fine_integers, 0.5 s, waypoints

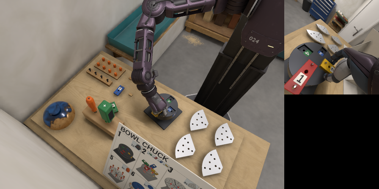R 468 -227 104, 0 0 -100, 18 98 0, 35, tips 12 15 104, 20 62 105, 5 62 105, -8 35 47, -18 35 43. Base. Camera 820 -94 854, -43 -27 -86, -56 83 2
46811,-22672,10391,-2863,-31284,-64,3476,1231,1458,10421,1956,6168,10532,514,6221,10515,-841,3477,4737,-1830,3483,4320,0,0,0

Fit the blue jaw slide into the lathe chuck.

46810,-23426,13192,-4141,-31142,-42,4044,1228,1197,10425,1904,6660,10533,515,6542,10518,-841,3375,5261,-1830,3383,4620,1,1,0
